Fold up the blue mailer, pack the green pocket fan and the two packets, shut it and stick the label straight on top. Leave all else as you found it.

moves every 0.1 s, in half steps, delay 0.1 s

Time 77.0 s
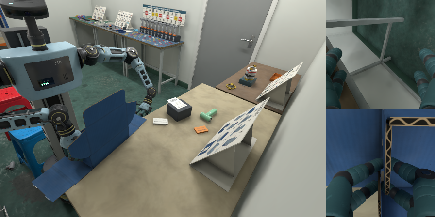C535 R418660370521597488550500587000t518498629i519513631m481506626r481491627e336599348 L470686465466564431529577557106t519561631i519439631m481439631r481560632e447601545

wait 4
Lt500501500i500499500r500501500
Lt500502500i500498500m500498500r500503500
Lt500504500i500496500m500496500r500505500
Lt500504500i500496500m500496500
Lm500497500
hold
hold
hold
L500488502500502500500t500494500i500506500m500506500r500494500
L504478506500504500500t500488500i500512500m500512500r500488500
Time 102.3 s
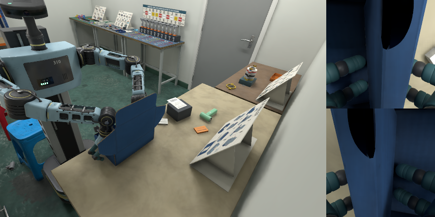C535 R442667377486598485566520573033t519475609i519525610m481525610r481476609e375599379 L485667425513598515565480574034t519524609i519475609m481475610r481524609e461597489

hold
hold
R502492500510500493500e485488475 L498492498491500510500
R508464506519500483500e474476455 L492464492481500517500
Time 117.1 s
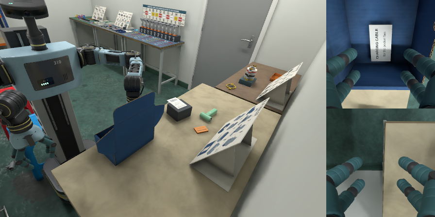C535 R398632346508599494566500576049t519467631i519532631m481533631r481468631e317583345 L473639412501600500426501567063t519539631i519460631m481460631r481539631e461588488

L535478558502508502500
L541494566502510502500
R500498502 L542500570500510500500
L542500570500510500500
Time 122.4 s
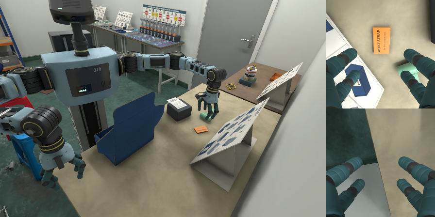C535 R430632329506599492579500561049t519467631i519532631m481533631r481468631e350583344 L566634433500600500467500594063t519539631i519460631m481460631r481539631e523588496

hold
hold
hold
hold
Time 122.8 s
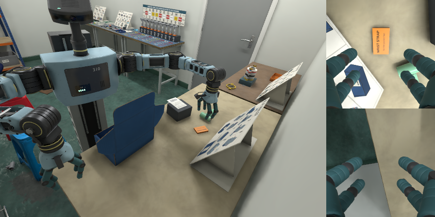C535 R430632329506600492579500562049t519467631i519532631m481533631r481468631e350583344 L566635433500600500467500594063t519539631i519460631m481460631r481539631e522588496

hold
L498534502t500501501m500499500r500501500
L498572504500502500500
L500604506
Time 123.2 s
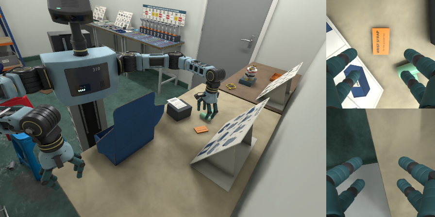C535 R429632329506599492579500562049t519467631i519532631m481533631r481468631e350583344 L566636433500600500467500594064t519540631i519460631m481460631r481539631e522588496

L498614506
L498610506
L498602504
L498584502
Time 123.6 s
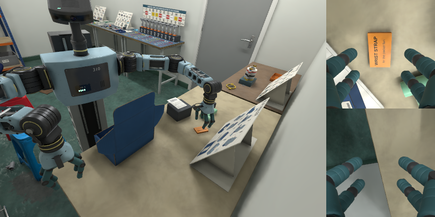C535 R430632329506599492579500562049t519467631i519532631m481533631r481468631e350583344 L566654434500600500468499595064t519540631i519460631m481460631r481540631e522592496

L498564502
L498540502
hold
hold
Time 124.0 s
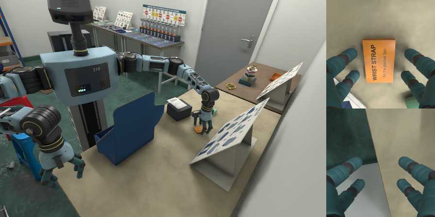C535 R430632329506599492579500562049t519467631i519532631m481533631r481468631e350583344 L566664434500600500468500595064t519540631i519460631m481460631r481540631e522596496

hold
hold
Lt500496500i500505500m500505500r500495500
L498500500
Lt500496500i500505500m500505500r500495500
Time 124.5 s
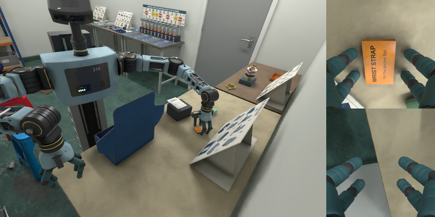C535 R430632329506599492579500562049t519467631i519532631m481533631r481468631e350583344 L566664434500600500468500595060t519538632i519462631m481462631r481538631e522596496

Lt500495500i500505500m500505500r500495500
Lt500495500i500505500m500505500r500495500
Lt500495500i500505500m500505500r500495500
Lt500495500i500505500m500505500r500495500
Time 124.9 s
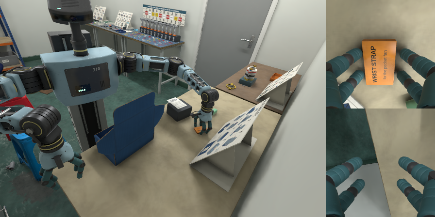C535 R430632329506599492579500562049t519467631i519532631m481533631r481468631e350583344 L566665434500600500468500595049t519533632i519468631m481467631r481532631e522596496

Lt500494500i500505500m500505500r500495500
Lt500494500i500505500m500505500r500495500
Lt500498500i500502500m500502500r500498500
Lt500491497i500514496m500514496r500487496
L498498502t500483494i500527491m500527491r500475492
L498492502t500478492i500534486m500534486r500467487
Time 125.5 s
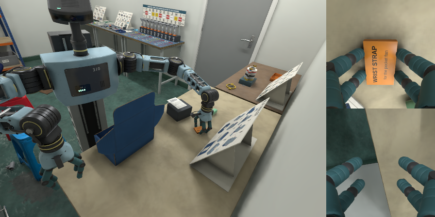C535 R429632329506599492579500562049t519467631i519532631m481533631r481468631e350583344 L566664434500600500468500595041t519528632i519471631m481471631r481528631e522596496

L498482502i500533487
L498464502r500469488
L498454500
L498458500
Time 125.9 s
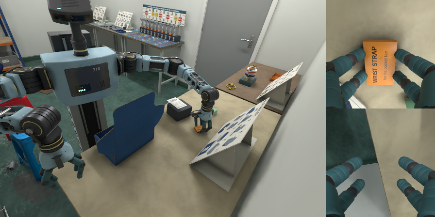C535 R430632329506599492579500562049t519467631i519532631m481533631r481468631e350583344 L566663434500600500468500595038t519526630i519472631m481472631r481526631e522595496

L498474500500502500500
hold
hold
hold
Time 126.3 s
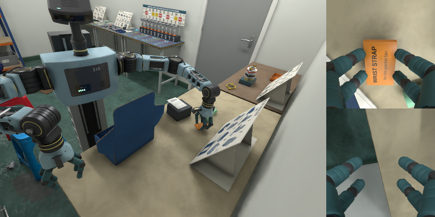C535 R429632329506599492579500562049t519467631i519532631m481533631r481468631e350583344 L566658434500600500468500595038t519526630i519472631m481472631r481526631e522594497

L498454502e502482500
L496412502
L486376505
L469370510500498500500
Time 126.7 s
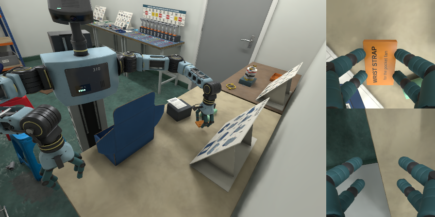C535 R430632329506599492579500562049t519467631i519532631m481533631r481468631e350583344 L566651434500600500468500595038t519526630i519472631m481472631r481526631e522592497

L437394523500494500500
L404426535500488500500
L377456546502486500500
L365476551502484502500
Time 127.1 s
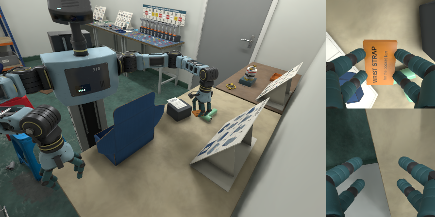C535 R430632329506600492579500562049t519467631i519532631m481533631r481468631e350583344 L557635437501600499465501594038t519526630i519472631m481472631r481526631e521589503

L359488553502484502500
L355492553500484502500
L353494553500484504500
L353496549502484504500
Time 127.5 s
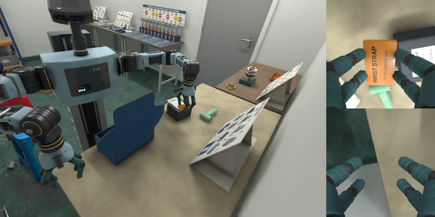C535 R429632329506600492579500562049t519467631i519532631m481533631r481468631e350583344 L536633444502600499458502591038t519526630i519472631m481472631r481526631e515589516

L352496534502484504500
L353496514502482504500
L357498483502482504500
L364498453502482504500
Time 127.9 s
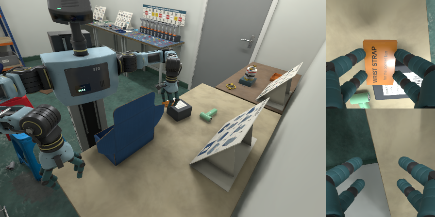C535 R429632329506599492579500562049t519467631i519532631m481533631r481468631e350583344 L514632449502600499450501586038t519526630i519472631m481472631r481526631e510590525

L376500424500484502500e557486397
L385500406500484502500e563478363
L391500396500484502500
L393500392500484502500
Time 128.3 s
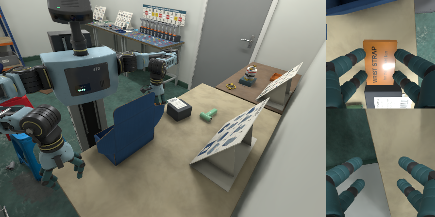C535 R430632329506599492579500562049t519467631i519532631m481533631r481468631e350583344 L495632438501600500442500582038t519526630i519472631m481472631r481526631e517588512

L394498390498484502500
L394498388498484502500
L394500388498486502500e493478325
L394500388498486502500
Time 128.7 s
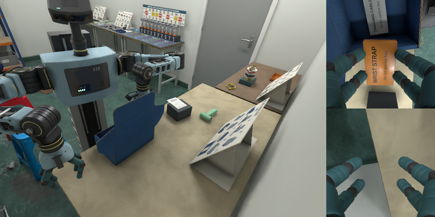C535 R429632329506599492579500562049t519467631i519532631m481533631r481468631e350583344 L480632421501600501436500576038t519526630i519472631m481472631r481526631e523584486

L394500388498486502500
L394500390498484502500
L394500390496484502500
L399500395496484502500
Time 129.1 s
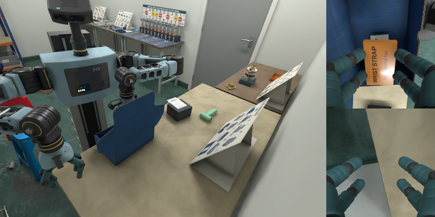C535 R429632329506599492579500562049t519467631i519532631m481533631r481468631e350583344 L465632403501600502430499571038t519526630i519472631m481472631r481526631e519581460

L424500422
hold
hold
Lt500481494
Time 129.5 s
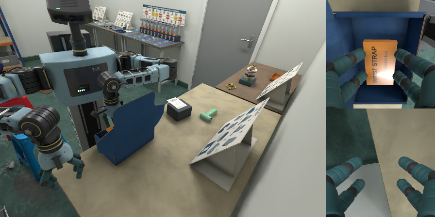C535 R429632329506599492579500562049t519467631i519532631m481533631r481468631e350583344 L454632391501600501426500567038t519526630i519472631m481472631r481526631e510581443

hold
hold
hold
hold
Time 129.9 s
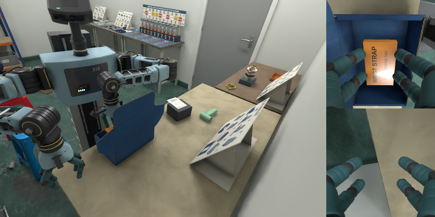C535 R429632329506599492579500562049t519467631i519532631m481533631r481468631e350583344 L453632391500600500426500567038t519526630i519472631m481472631r481526631e509581443

hold
L502500504
hold
hold
hold
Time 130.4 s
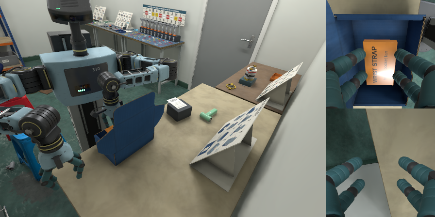C535 R429632329506599492579500562049t519467631i519532631m481533631r481468631e350583344 L453632391500600500426500567038t519526630i519472631m481472631r481526631e510581443

L500536502e500512498
L500574502e500526496
L500606502
L500618502
L500616504
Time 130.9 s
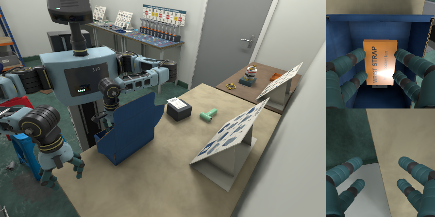C535 R429632329506599492579500562049t519467631i519532631m481533631r481468631e350583344 L453641391500600500426500567038t519526630i519472631m481472631r481526631e510584443

L500610504
L500592504
L500572504
L500544504
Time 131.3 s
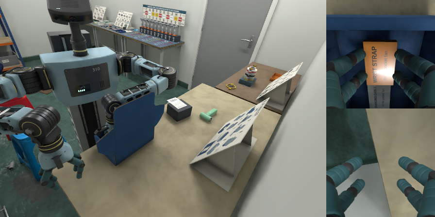C535 R429632329506599492579500562049t519467631i519532631m481533631r481468631e350583344 L454658391500600501426500567038t519526630i519472631m481472631r481526631e509592442

hold
L500508502
hold
hold
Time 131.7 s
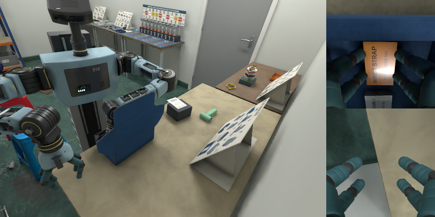C535 R429632329506599492579500562049t519467631i519532631m481533631r481468631e350583344 L453663391500600500426500567038t519526630i519472631m481472631r481526631e509595442

hold
L500500502t500486496i500526491m500525491r500476491
Lt500495499i500509498m500509498r500492498
Lt500501500i500499500m500499500r500501500
L500492502t500503500i500497500m500497500r500503500
L500458502t500504500i500495500m500495500r500504500e502474500
L500418502t500509500i500492500m500492500r500509500
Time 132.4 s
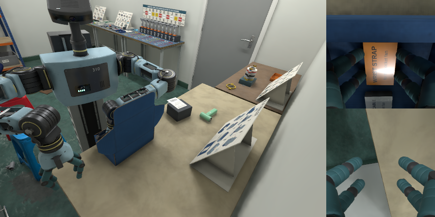C535 R429632329506599492579500562049t519467631i519532631m481533631r481468631e350583344 L453664391500600500426500567043t519529631i519470631m481470631r481529631e509595442

L500384502
L502368504t500505500i500496500m500496500r500505500
L511366515i500499500m500499500
L524374531
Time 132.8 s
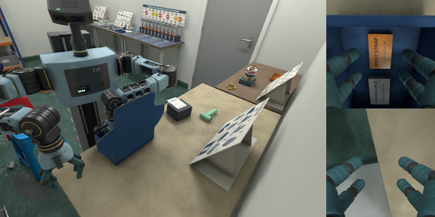C535 R429632329506599492579500562049t519467631i519532631m481533631r481468631e350583344 L453649391500600499426500567058t519537631i519463631m481463631r481536631e510588443

L551406561
L576442588e553480601
L595474609502502500500e559492631
L604490620
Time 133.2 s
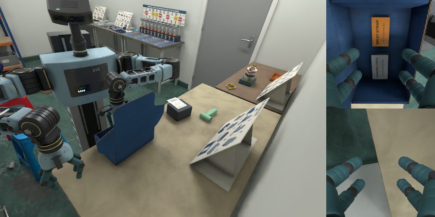C535 R429632329507599492579499562049t519467631i519532631m481533631r481468631e350583344 L459633398500600499426501567058t519537631i519463631m481463631r481536631e515582451

L606498624
L606500624502502498500
L606500624
L606500624504502498500
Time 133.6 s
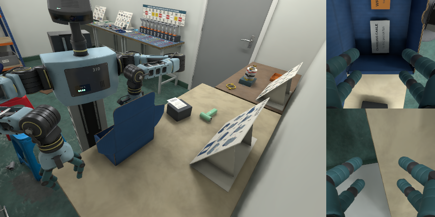C535 R429632329507599492579500562049t519467631i519532631m481533631r481468631e350583344 L475632415500600499427501568058t519537631i519463631m481463631r481536631e523583476

L606500624
L608500624504502500500
L608500622
L612502620502502498500
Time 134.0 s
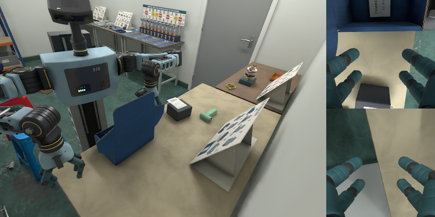C535 R429632329506599492579500562049t519467631i519532631m481533631r481468631e350583344 L492632434500600499427501569058t519537631i519463631m481463631r481536631e520587505

L619502608502502498500
L627502597
L638502577504502498500
L647504564
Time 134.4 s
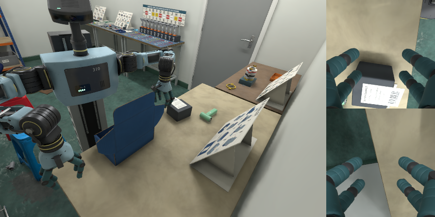C535 R429632329506599492579500562049t519467631i519532631m481533631r481468631e350583344 L510632450499600498428501569058t519537631i519463631m481463631r481536631e509590526

Re500500500 L654504550502502498500e496506504
L656504542
L656504538500502496500
L656504538502504496500
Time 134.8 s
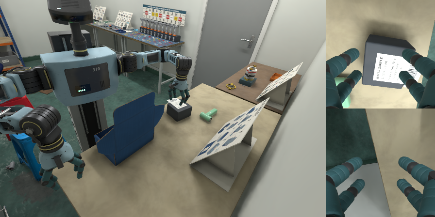C535 R429632329506599492579500562049t519467631i519532631m481533631r481468631e350583344 L532633458499600499429500570058t519537631i519463631m481463631r481536631e506591529

L656504536
L656504536
L656504536
L656504536500502496500
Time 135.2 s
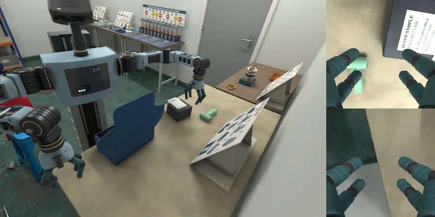C535 R430632329506599492579500562049t519467631i519532631m481533631r481468631e350583344 L557633464499600500430499571058t519537631i519463631m481463631r481536631e511590524

L656504534e547488406
L648504534e548484394
L609502526
hold
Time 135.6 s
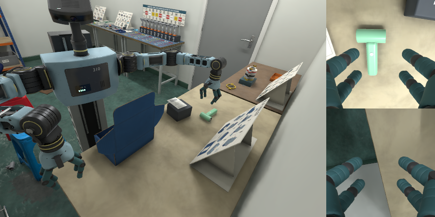C535 R430632329506599492579500562049t519467631i519532631m481533631r481468631e350583344 L581634469498600499431499572058t519537631i519463631m481463631r481536631e518589511

L524498509
hold
hold
hold
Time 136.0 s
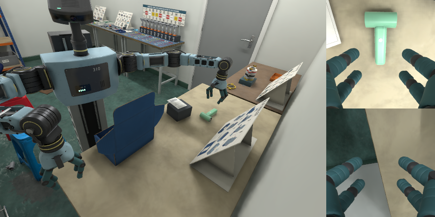C535 R430632329506599492579500562049t519467631i519532631m481533631r481468631e350583344 L589634471500600500431500572058t519537631i519463631m481463631r481536631e520588505

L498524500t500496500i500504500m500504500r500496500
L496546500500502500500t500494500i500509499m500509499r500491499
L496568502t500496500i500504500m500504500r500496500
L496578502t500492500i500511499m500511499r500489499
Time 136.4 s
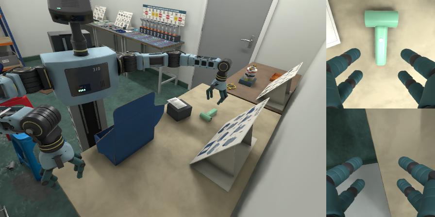C535 R430632329506599492579500562049t519467631i519532631m481533631r481468631e350583344 L589637471500600500431500572052t519534631i519466631m481466631r481533631e520589505

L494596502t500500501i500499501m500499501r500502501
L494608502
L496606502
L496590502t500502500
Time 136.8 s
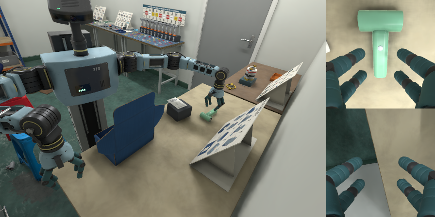C535 R430632329506599492579500562049t519467631i519532631m481533631r481468631e350583344 L589651471500600500431500573045t519531631i519470631m481470631r481530631e520592505

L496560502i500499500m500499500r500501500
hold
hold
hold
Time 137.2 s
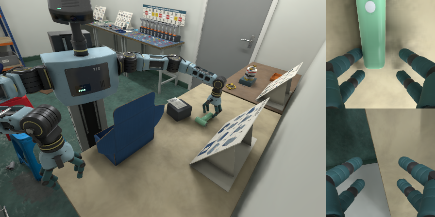C535 R430632329506599492579500562049t519467631i519532631m481533631r481468631e350583344 L588663471500600500431500573049t519533631i519468631m481468632r481532631e520595504

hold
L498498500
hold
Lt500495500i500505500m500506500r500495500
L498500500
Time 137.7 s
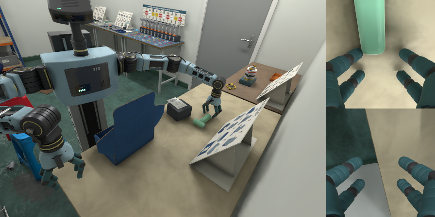C535 R430632329506599492579500562049t519467631i519532631m481533631r481468631e350583344 L588663471500600500431500573049t519533631i519468631m481468632r481533631e520595504

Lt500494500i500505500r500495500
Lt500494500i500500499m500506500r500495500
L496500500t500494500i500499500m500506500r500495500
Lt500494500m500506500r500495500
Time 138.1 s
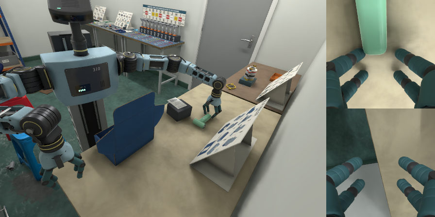C535 R430632329506599492579500562049t519467631i519532631m481533631r481468631e350583344 L589663471500600500431500573039t519526632i519471631m481474632r481527631e520595504

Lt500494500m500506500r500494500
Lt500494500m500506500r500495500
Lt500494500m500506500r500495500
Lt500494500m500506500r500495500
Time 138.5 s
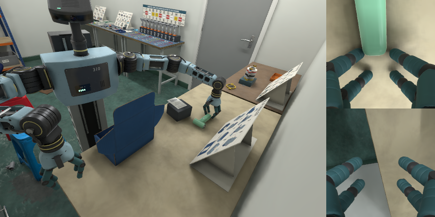C535 R430632329506599492579500562049t519467631i519532631m481533631r481468631e350583344 L588664471500600500431500573033t519519632i519470631m481481632r481521631e520595504

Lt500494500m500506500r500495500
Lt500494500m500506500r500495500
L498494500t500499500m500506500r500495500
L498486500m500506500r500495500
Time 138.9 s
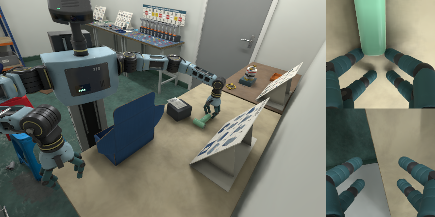C535 R430632329506599492579500562049t519467631i519532631m481533631r481468631e350583344 L588664471500600500431500573027t519512632i519469632m481488632r481516631e520595504

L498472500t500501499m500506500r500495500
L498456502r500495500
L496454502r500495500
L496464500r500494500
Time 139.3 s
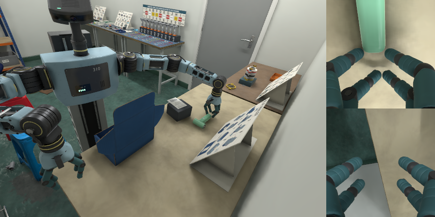C535 R430632329506599492579500562049t519467631i519532631m481533631r481468631e350583344 L588661471500600500431500573028t519513631i519469632m481494632r481510631e520595505

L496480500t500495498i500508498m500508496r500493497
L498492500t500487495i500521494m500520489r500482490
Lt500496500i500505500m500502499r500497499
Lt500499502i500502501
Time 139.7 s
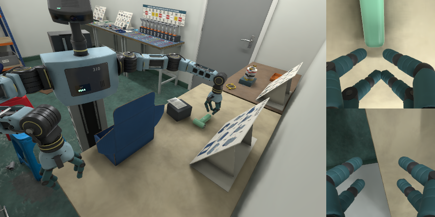C535 R430632329506599492579500562049t519467631i519532631m481533631r481468631e350583344 L588657471500600500431500573015t519508629i519477630m481495631r481507631e520594505

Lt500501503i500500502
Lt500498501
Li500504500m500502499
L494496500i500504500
